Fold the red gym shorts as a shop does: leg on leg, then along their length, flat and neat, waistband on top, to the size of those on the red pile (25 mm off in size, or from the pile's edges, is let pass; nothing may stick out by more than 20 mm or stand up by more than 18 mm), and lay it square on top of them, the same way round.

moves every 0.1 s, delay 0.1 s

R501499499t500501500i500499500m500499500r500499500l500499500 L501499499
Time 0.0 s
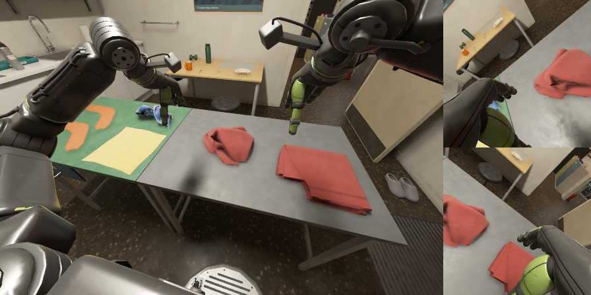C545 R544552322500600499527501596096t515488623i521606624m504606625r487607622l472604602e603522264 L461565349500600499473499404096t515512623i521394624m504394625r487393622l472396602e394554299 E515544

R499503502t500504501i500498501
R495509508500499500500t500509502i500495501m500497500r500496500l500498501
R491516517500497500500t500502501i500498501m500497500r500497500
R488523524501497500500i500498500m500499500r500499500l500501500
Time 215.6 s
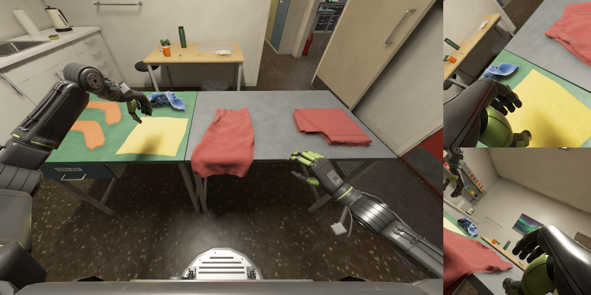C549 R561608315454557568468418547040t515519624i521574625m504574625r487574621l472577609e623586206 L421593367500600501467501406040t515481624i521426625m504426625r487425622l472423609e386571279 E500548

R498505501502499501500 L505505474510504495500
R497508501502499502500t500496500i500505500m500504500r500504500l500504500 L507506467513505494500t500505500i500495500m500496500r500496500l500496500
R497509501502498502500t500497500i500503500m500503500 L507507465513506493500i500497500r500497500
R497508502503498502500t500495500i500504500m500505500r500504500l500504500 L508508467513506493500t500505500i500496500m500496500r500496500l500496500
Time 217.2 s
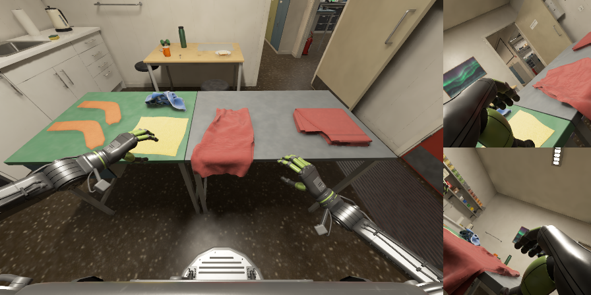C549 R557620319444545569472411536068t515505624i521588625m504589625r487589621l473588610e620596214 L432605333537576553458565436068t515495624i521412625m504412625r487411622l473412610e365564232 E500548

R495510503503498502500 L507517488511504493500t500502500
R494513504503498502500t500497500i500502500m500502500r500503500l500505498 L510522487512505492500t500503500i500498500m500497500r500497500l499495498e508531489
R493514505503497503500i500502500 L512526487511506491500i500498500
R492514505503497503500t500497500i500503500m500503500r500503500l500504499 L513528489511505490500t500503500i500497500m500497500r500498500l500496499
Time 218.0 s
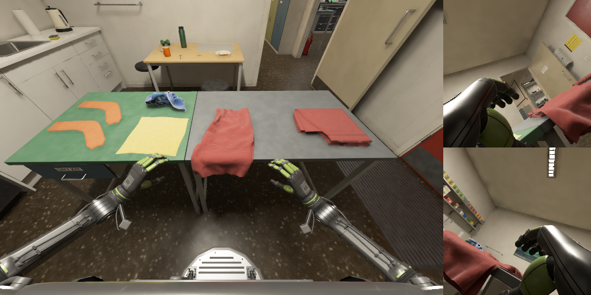C549 R551631322435534568477406525078t515501624i521593625m504593625r487594621l472595607e612607222 L443627324562542566472591469078t515499624i521407626m504407625r487407622l473405607e375594226 E500548

R495508503502498501500i500501500 L509521498507503494500t500501500
R497505502501499501500 L505511500503502497500
L502504500501501499500
hold
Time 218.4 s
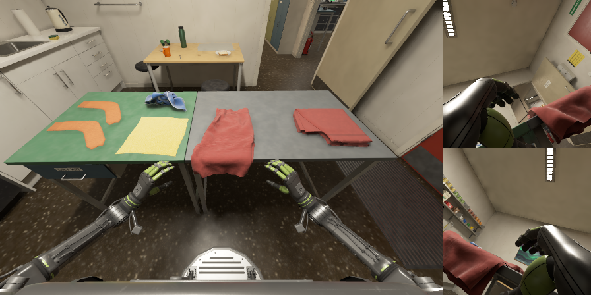C549 R549634323433530568479405522080t515499624i521594625m504594625r487595621l472596607e609611225 L447634323568531567478595479079t515501624i521406626m504406625r487405622l473404607e383605228 E500548

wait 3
L500500501
L499500501
R501500501
hold
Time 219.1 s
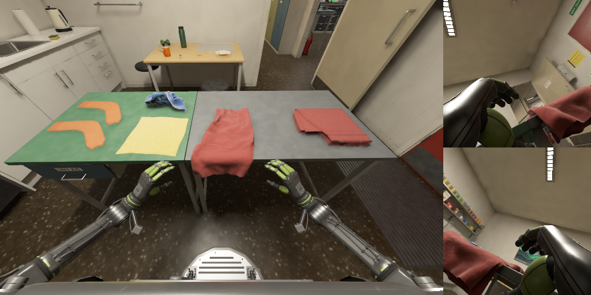C549 R549634323433531568479405522080t515499624i521594625m504594625r487595621l472596607e608611225 L447635323568531567478595479080t515501624i521406626m504406625r487405622l473404607e384605229 E500548

hold
hold
R499499503 L502500504
R497500507m500501500 L504500508i500499500m500499500
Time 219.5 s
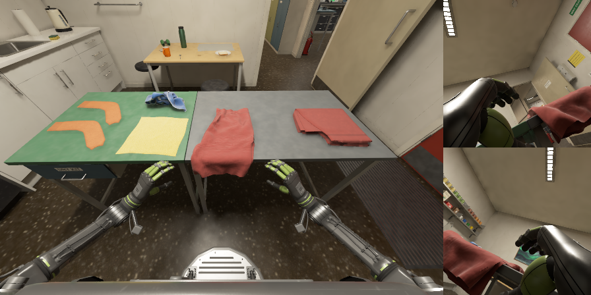C549 R549635324433531568479405522080t515499624i521594625m504594625r487595621l472596607e608611225 L447635323568531567478595479080t515501624i521406626m504406625r487405622l473404607e384605229 E500548

R496501511 L506500511
R496501514i500501500l500501500 L508500514t500501500r500499500
R495501515 L508500516
R494501515t500499500r500501500 L508500515i500499500m500499500l500499500
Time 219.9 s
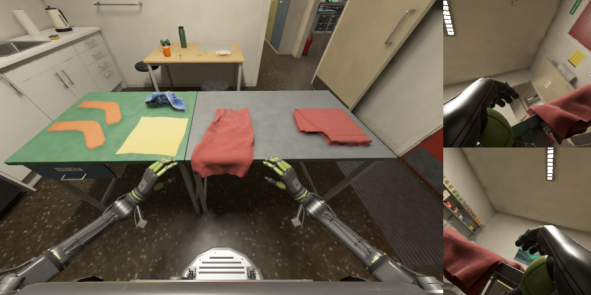C549 R547635329433531568479405522081t515499624i521595625m504595625r487595621l472597606e607613229 L450635328568530567478595479081t515501624i521405626m504406625r487405622l473404607e386608232 E500548

R495500515 L508500515
R495500514i500501500m500501500 L508500515t500501500r501499500l500499500
R494500514 L509500515
R494501514m500501500r501501500l500502499 L509500514i500499500m500499500
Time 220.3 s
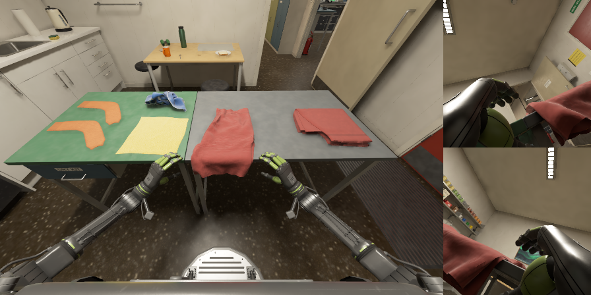C549 R545636334433531568479405522082t515498624i521595625m504595625r487596621l472596607e604615234 L453635334568531566478595479082t515502624i521405626m504405625r487404622l473404607e389611238 E500548

R493501514 L509500514
R492500513t500499500i500501500m500501500r500501500 L510500513m500499500r500499500l500499500
R491499512 L512499512
R490500510 L513499511
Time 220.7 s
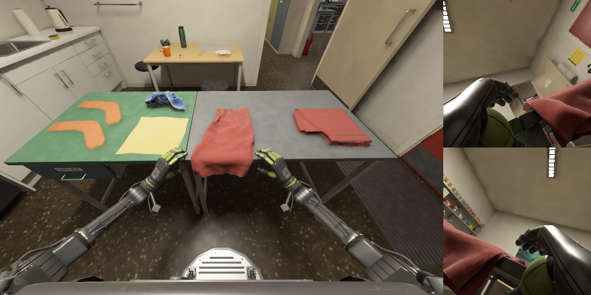C549 R542636341433531568479405522084t514497624i521596625m504596625r488597621l473596607e600617240 L458636341568531566478595479084t514503624i521404626m504404625r488403622l472403606e393613243 E500548

R487500509 L514500509
R486500508 L514499508
R484499506 L515499505
R484499503 L516499503
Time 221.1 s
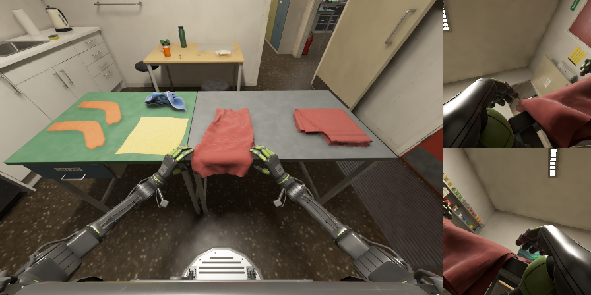C549 R536637346433531568479405522085t514497624i521597625m504596625r487597621l473596607e596619244 L464636345568531566478595479084t514503624i521404626m504404625r488403622l473404607e397615247 E500548

R483499500 L517499501
R483499499 L516499500
R482499499 L516499499
R483498499 L515499499
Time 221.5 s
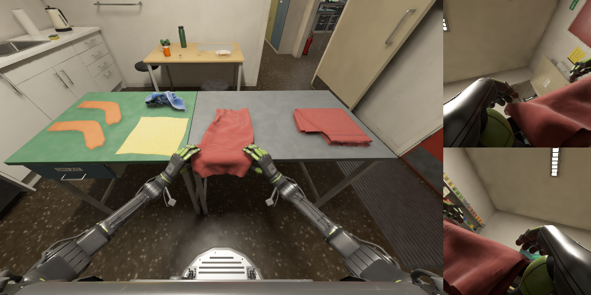C549 R528637346433531568479405522085t514497624i521597625m504596625r487597621l473596607e592621246 L472636346568531566478595479084t514503624i521404626m504404625r488403622l473404607e401618249 E500548

R487498499 L511499499
R493499499 L507499499
R497499499
R499499500
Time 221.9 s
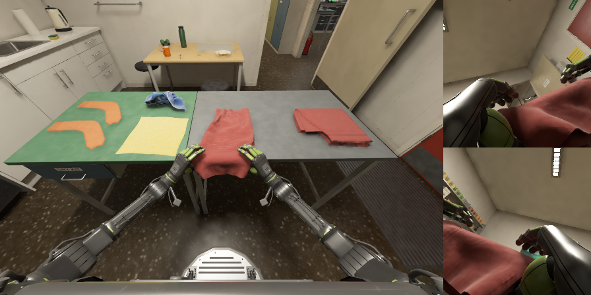C549 R523637346434531568479405522085t514497624i521597625m504596625r487597621l473596607e590622246 L476636346568531566478595479084t514503624i521404626m504404625r488403622l473404607e404619249 E500548

hold
hold
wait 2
R500499498 L500498499
hold
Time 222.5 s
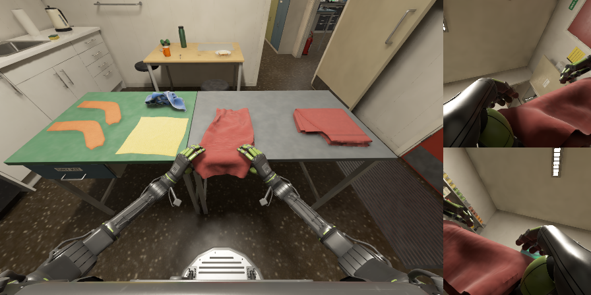C549 R523637346433531568479405522085t514497624i521597625m504596625r487597621l473596607e589622246 L476636346568531566478595479084t514503624i521404626m504404625r488403622l473404607e404619249 E500548

hold
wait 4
R499498497 L501499496
R499498494 L501499493
R498498490 L500499491
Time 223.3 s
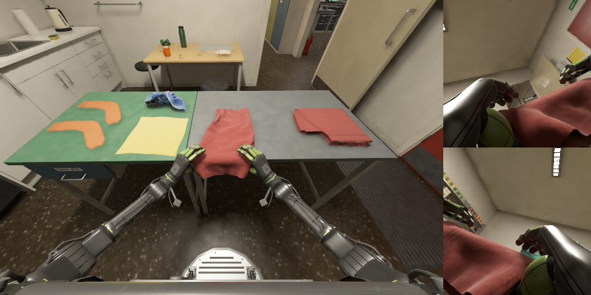C549 R523636345434531568479405522085t514497624i521597625m504596625r487597621l473596607e590622246 L476636345568531566478595479084t514503624i521404626m504404625r488403622l473404607e404619248 E500548

R497497488 L500498489
R497497487 L500497488
R498497488500500499500t501502500i500499500m500499500r500496500l500498501 L500498488t501499500i500501500m500501500r500501500l500499500
R498497488t501501500r500499500l500501500 L501498488
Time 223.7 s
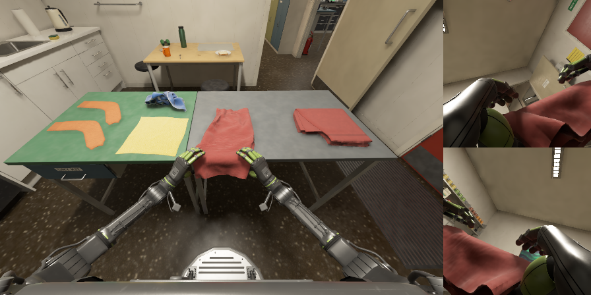C549 R522636341434531568478405522085t514497624i521597625m504596625r487597621l473596607e591623242 L476635341568531566478595479084t514503624i521404626m504404625r488403622l473404607e402619245 E500548

R498496488r500497500l500499501 L501497488r500504500l500502501
R498496488t500507501i500496501m500498500r500495500l500497501 L500496488t500493501i500503500m500502500r500506500l500505502
R498495488t500504500i500495500m500496500r500497500l500498501 L500495489t500496500i500504500m500504500r500503500l500502501
R499494488t500507501i500497500m500498500r500497500l500498501 L500495489t500493500i500503500m500502500r500503500l500503501
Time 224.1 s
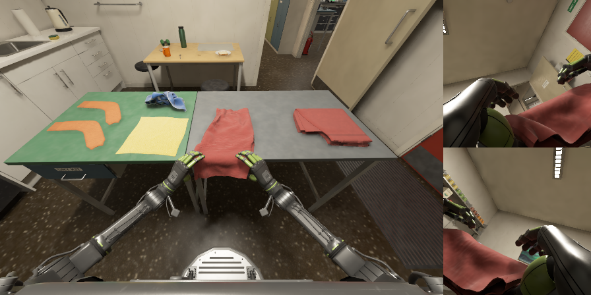C549 R521634336434531568478405522079t515501625i521594626m504595625r487592621l473593608e592623237 L476634336568531566478595479078t515499625i521406626m504405625r488408622l473407608e401619241 E500548

R499494489t500502499i500498499m500496500r500497500l500498501 L500494489t500498500i500504500m500505500r500503500l500503501
R499494489t500499500i500501500m500499500r500496500l500496501 L500494489t500498500i500501500m500501500r500505500l500504501
R499493489t500505500i500497500m500498500r500496500 L500493490t500491500i500505500m500504500r500505500l500504501
R499493490t500505500i500494500m500495500r500495500l500496500 L499493490t500496500m500505500r500504500l500506501
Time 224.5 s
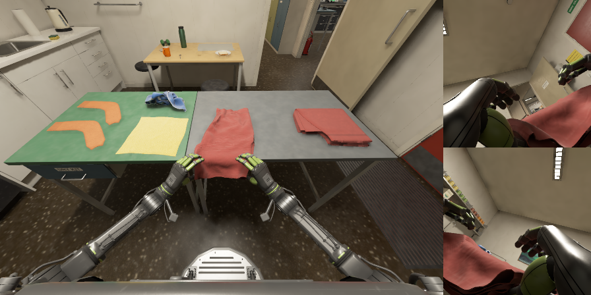C549 R520632331434531568478405522073t515503624i521592625m504591625r487588621l473589609e594622233 L476632331568531566478595478071t515495625i521410626m504409625r488412622l473410609e399618236 E500548

R499493491t500510500i500489500m500489500r500495500l500495500 L499493490t500496500i500510500m500511500r499504500l500506500
R500494493t500504500i500498500m500498500r500498500l500498500 L500494493t500497500i500505500m500505500r499505500l500505500
R500495496t501512499i500494500m500496500r500496500l500497500 L500496496i500505500m500505500r500505500
Rt501500500i500499500m500499500r500494500l500495500 L500498498t500497500i500503500m500503500
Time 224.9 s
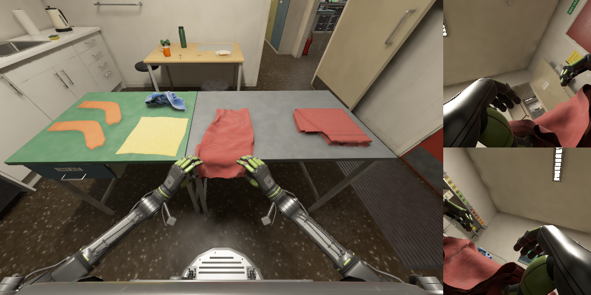C549 R520629328434531568478405522058t515511625i521584625m504585625r487583621l473585609e595622230 L476629328568531566478595479056t515489625i521418626m504418625r487418622l473417609e397617233 E500548

Rt501507500i500494500m500495500 Li500502500m500501500r500505500l500504500
Rt500498500i500498500m500496500r500499500l500499500 Lt501490499i500506499m500503499r500505500l500505500
Rt500507499i500496500m500499500r500498500l500498500 Lt500497500i500502500m500501500r500505500l500505500
Rt499498500i499500500m500498500r500502500l500502500 Lt500490499i500506500m500504500r500504500l500504500
